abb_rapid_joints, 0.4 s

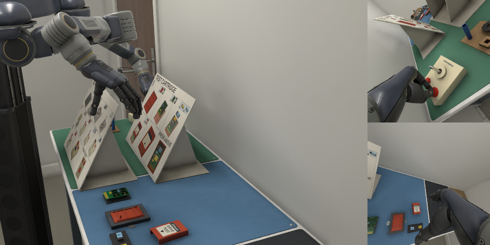R joints -28 96 77 124 -65 -100 -91, 391 -332 322, 0 0 -100, 100 0 0, 96, tips 15 -12 123, 21 106 124, 4 106 125, -13 107 122, -28 104 102. L joints 105 83 -125 68 143 -60 -128, 269 534 64, 17 9 -98, -47 88 0, 0, tips 14 -43 124, 17 -51 125, 6 -44 67, -10 -40 60, -21 -40 54. Torso joints 651. Base. Camera 738 -1358 666, -16 93 -34, 99 15 -4
T_ROB_R: MoveAbsJ [-27.9,95.7,77.2,123.8,-64.7,-100.2,-91.4], vmax, fine, tool0;
T_ROB_R: g_MoveTo 96.0;
T_ROB_R: Set_thumb [15.0,-12.1,123.1];
T_ROB_R: Set_index [21.1,105.7,124.2];
T_ROB_R: Set_middle [4.0,106.3,125.3];
T_ROB_R: Set_ring [-12.5,106.7,121.6];
T_ROB_R: Set_little [-28.1,104.4,102.2];
T_ROB_L: MoveAbsJ [105.1,83.0,-125.2,68.4,142.5,-59.9,-127.7], vmax, fine, tool0;
T_ROB_L: g_MoveTo 0.0;
T_ROB_L: Set_thumb [13.7,-42.5,124.1];
T_ROB_L: Set_index [16.6,-51.0,125.5];
T_ROB_L: Set_middle [6.2,-43.8,67.5];
T_ROB_L: Set_ring [-9.9,-40.3,60.2];
T_ROB_L: Set_little [-20.8,-40.2,54.4];
Set_torso [651.1];
Set_base [0.0,0.0,0.0];

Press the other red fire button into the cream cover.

T_ROB_R: MoveAbsJ [-28.2,95.8,76.8,123.7,-64.9,-100.2,-91.1], vmax, fine, tool0;
T_ROB_R: Set_thumb [14.9,-12.0,123.1];
T_ROB_L: MoveAbsJ [104.8,82.5,-125.2,67.8,142.3,-60.1,-127.7], vmax, fine, tool0;
T_ROB_L: Set_thumb [18.7,-70.1,110.6];
T_ROB_L: Set_index [22.6,-23.9,111.1];
T_ROB_L: Set_middle [6.3,-43.8,64.0];
T_ROB_L: Set_ring [-9.8,-41.8,56.4];
T_ROB_L: Set_little [-21.0,-40.7,51.6];
Set_torso [650.1];
Set_base [0.1,0.0,0.0];
